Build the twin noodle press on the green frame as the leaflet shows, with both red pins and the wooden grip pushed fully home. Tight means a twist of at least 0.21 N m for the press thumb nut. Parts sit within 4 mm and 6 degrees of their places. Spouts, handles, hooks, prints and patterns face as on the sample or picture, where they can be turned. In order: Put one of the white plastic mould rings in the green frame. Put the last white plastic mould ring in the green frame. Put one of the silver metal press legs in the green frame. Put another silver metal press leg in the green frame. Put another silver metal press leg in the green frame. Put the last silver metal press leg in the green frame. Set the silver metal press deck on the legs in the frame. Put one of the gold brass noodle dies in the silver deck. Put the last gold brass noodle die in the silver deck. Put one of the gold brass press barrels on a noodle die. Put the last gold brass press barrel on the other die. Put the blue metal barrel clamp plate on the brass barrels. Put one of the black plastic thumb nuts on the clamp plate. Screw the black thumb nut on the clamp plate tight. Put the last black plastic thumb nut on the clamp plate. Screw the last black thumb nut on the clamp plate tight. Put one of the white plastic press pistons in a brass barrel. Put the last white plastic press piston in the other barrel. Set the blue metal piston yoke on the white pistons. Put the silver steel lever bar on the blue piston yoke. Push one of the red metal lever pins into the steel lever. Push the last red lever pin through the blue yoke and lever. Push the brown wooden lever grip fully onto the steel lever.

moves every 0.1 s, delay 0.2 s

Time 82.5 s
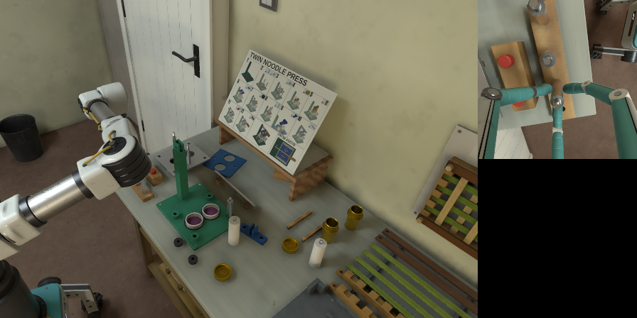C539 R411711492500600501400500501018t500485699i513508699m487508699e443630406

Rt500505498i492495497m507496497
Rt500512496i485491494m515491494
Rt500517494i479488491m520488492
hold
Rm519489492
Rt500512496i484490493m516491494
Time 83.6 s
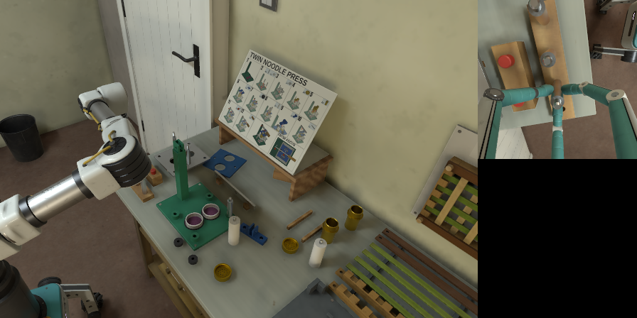C539 R411711492500600500400500501013t500487699i511506699m489507699e443630406

R508462501
R519452500
R536455501t500512496i484491493m515491494
R549463501t500514495i482490492m517490493e501493492
R560475502t500515494i480488491m519489492e503500493
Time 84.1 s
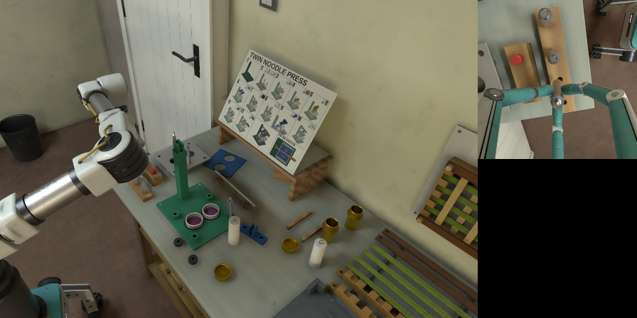C539 R415699492500600501400500501013t500487699i511506699m489507699e441624403

R564483502e504506497
R566491502m519488492e504510501
R567496502e503512504
R568498502e501511508
R568498501
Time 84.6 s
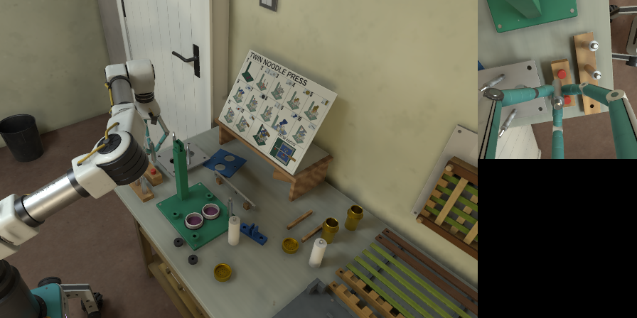C539 R437691494499600500400499501012t500488698i510506699m489507699e443625402

R567498499
R566498495
R563499485e499511510
R557499473e504508498
R544499458e513504474
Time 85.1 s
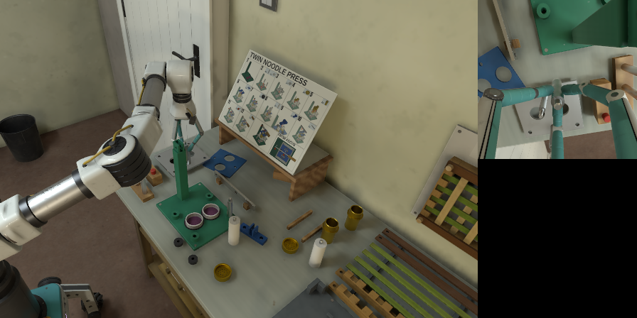C539 R466691495499600500400499501012t500488698i510506699m489507699e442630406

R529502446e521504454
R517513443e523507443
R509524448e520511445
R503530465e514515462
R500529481e509516479
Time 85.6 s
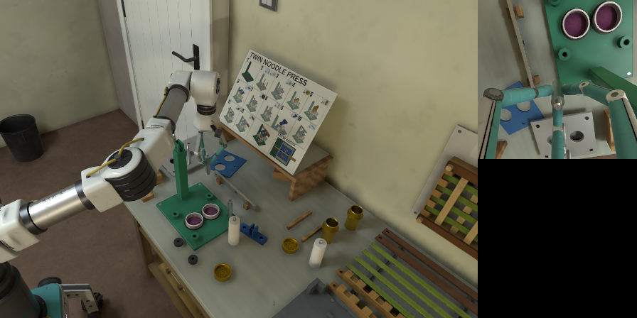C539 R485692478500600501400500501012t500488698i510506699m489507699e449631393

R498519493e504510493
Re502507500
hold
hold
hold
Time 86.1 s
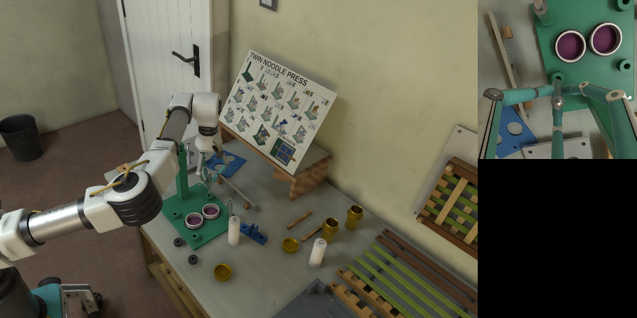C539 R487703469500600501400500501012t500488698i510506699m489507699e453636383

hold
R499502500500500501500
R499506499500501503500
R499509499
R499508500
R498507500
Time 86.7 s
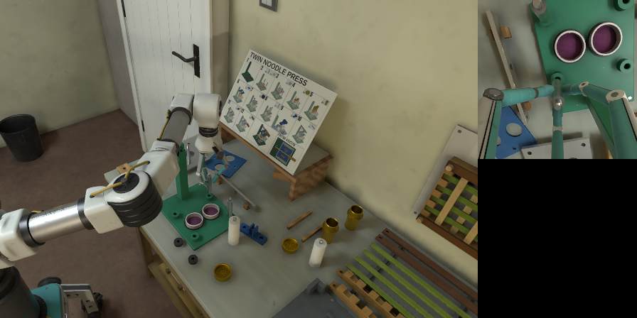C539 R487704469499600500400499501012t500488698i510506699m489507699e453637383

R498507500
R499507500
R499507501
R499504501
hold
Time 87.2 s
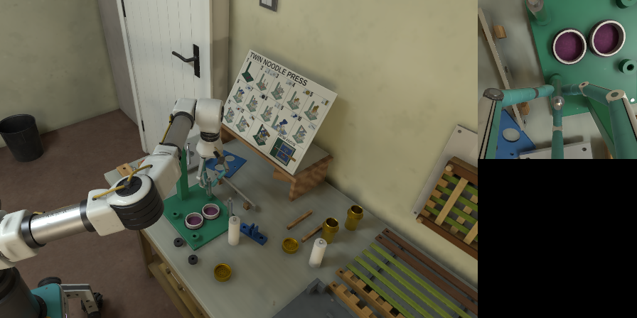C539 R486708469497600500400497502012t500488698i510506699m489507699e454639383

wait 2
Rt500507498i490493496m510494496
Rt500499500i500500501m500500501
Ri501500500m499500500
Rt500499500i501501500m499501500
Rt500499499i501501499m498501499
Rt500498500i502501500m498501500
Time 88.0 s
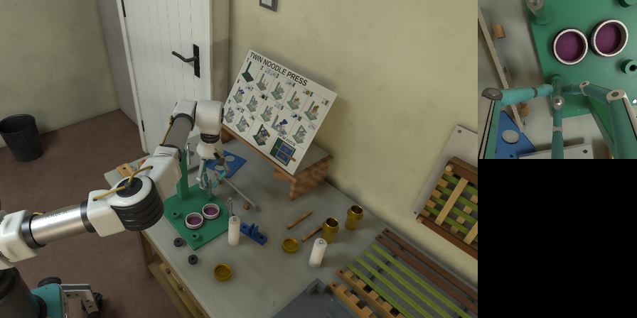C539 R487709469497600500400497502016t500486699i512508700m487508699e454640383

R498499500t500497500i503501500m497501500
Ri503502500m498501500
Rt500497501i503502500m498501500
Ri502501500
hold
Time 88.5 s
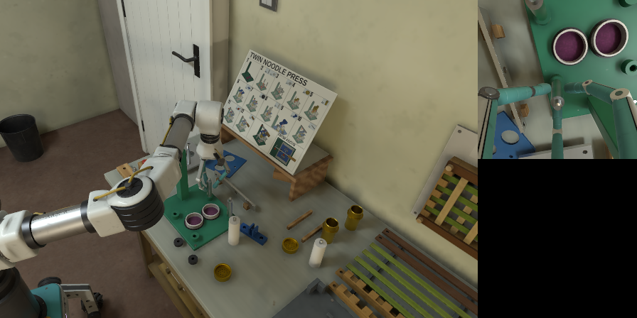C539 R486709469497600500400497502024t500482699i516510699m484509699e454640383

Rt500499500
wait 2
R499488500t500498500i501501500m498501500
R499476501e497490506
R499461503e494482509
R498453509i501500500e491480517
R497456526e486483537
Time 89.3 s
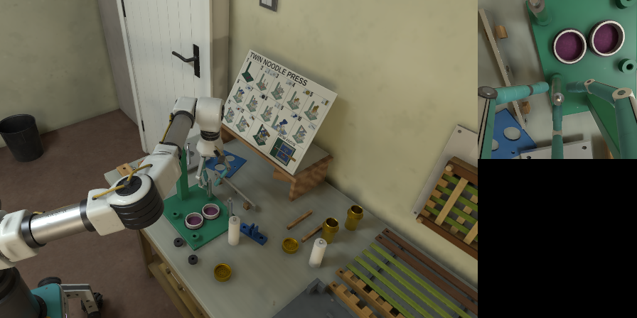C539 R487703469497600501400497502030t500478699i518511700m482511699e453637383

R495466546e478488560
R494479562500499499500
R491489567
R480495563
R467497554
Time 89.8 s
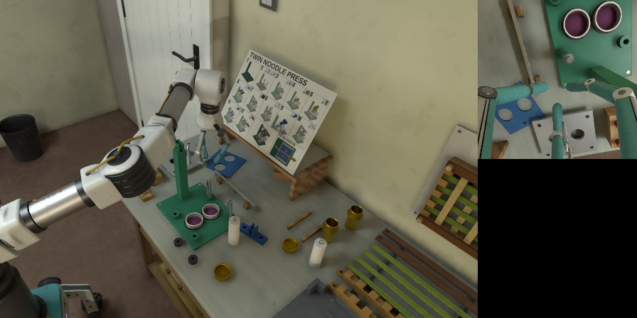C539 R485690487497600501400497501030t500478699i519511700m481511699e443632407

R455497535500501498500e485493519
R448497515e503486488
R442498496e515482466
R437499484e518483459
R434500478e516485459
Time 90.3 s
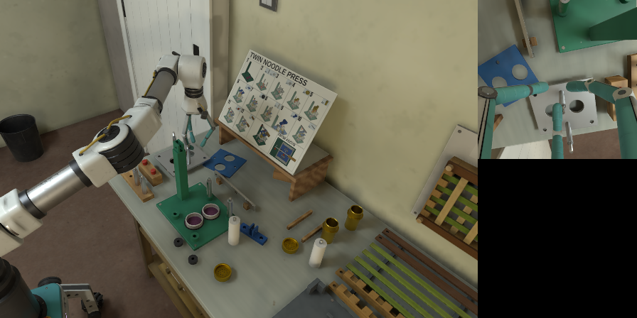C539 R467689500499600500400499502030t500478699i519511700m481511699e437628413

R432499475500500500500e512485463
R432500475e509488468
R432501475e505487474
R433505476
R435509477
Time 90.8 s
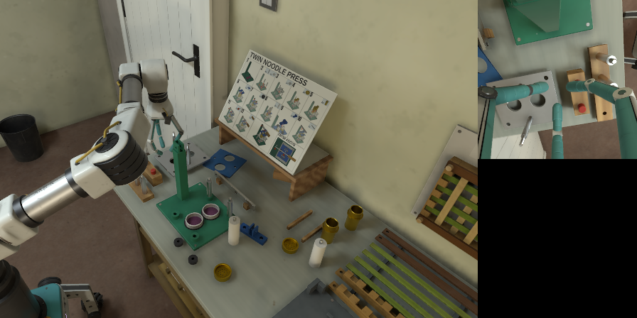C539 R443690491500600501400500502030t500478699i519511700m481511699e442622399

R445515481
R461518487e503502494
R477516492
hold
hold
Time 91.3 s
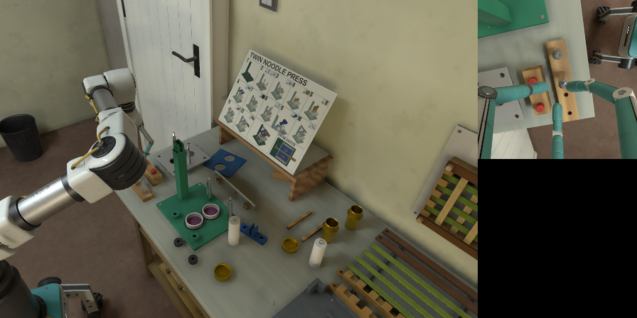C539 R420696482500600501400500502030t500478699i519511700m481511699e444619393

hold
hold
R499500501
R499507501500500499500
R499516501
R499526500
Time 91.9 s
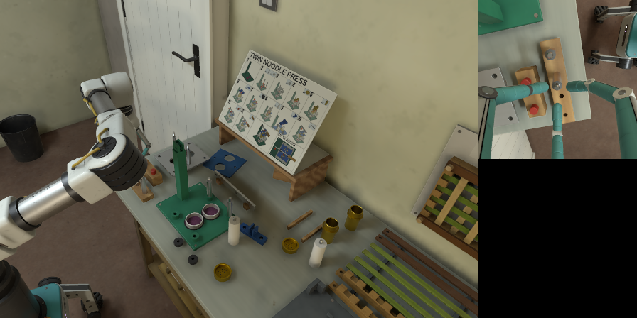C539 R420697481499600500400499502030t500478699i519511700m481511699e444620393

R499531501e506516503
R499531500e505515504
R498526501
R498516500
hold
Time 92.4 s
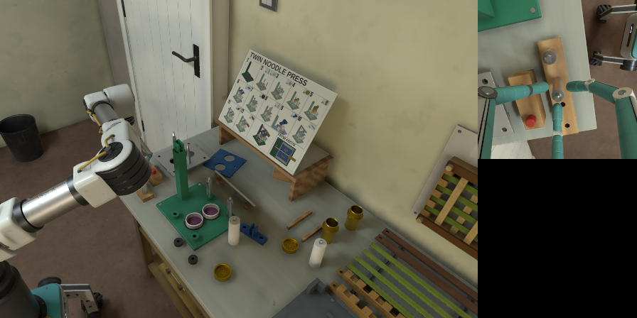C539 R420708481500600500400500502030t500478699i519511700m481511699e446624394

R499502500
hold
hold
hold
Rt500504500i495497500m504498500
hold
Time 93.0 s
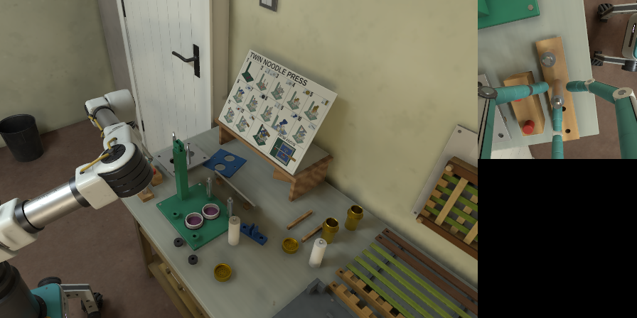C539 R420711481500600500400500502030t500478699i519511700m481511699e446626394

Rt500504500i495497500
Rt500504500i495497500m503498500
Rt500504500i495497500m503498500
Rt500504500i495497499m503498500
Rt500499500i499500499m499500500
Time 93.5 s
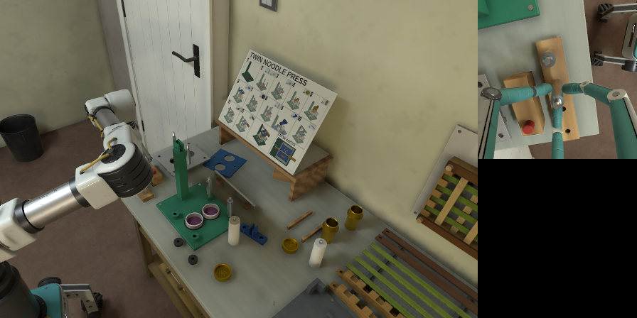C539 R420711481500600500400500502017t500485699i512507700m486508699e446626394

Rt500505498i492495496m507496497
Rt500512495i484491493m515491494
Rt500517494i479488491m521488492
Rt500510497i486492495m514492495
hold
